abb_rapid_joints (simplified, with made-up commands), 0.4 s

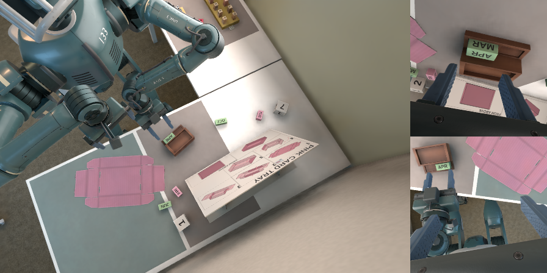R joints 123 38 -89 115 -57 97 -100, 334 -115 323, 0 0 -100, 0 -100 0, 110. L joints 97 10 -115 129 47 -85 -58, 364 3 83, 60 -5 -80, 10 100 0, 58. Torso joints 345. Base. Camera 659 -103 1038, -16 20 -97, 75 66 1
T_ROB_R: MoveAbsJ [123.3,37.9,-89.2,115.3,-57.0,97.4,-100.1], v10, fine, tool0;
T_ROB_R: g_MoveTo 110.0;
T_ROB_L: MoveAbsJ [97.2,9.5,-115.3,128.6,47.0,-85.0,-57.6], v10, fine, tool0;
T_ROB_L: g_MoveTo 58.5;
Set_torso [345.2];
Set_base [0.0,0.0,0.0];

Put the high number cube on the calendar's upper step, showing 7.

Set_base [0.2,11.5,-7.1];
